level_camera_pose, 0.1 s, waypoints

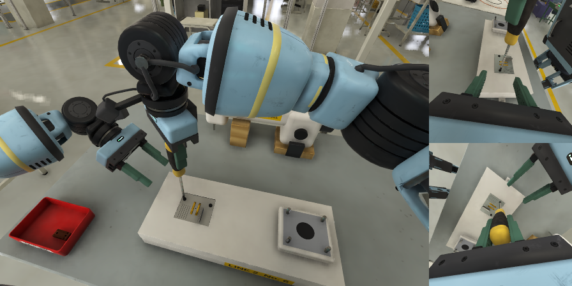R -76 302 267, -1 100 1, -55 -1 83, 29. L -145 393 301, 77 52 -35, -41 -1 -91, 59. Base. Head 6 45. Camera 530, 0 70 71, 100 0 0
R481575317499600501445499583029 L464598325577552465459499409059 B500500500 E500500

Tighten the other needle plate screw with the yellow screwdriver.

R481575317500600500424500564000 L464598325577553464458499409059
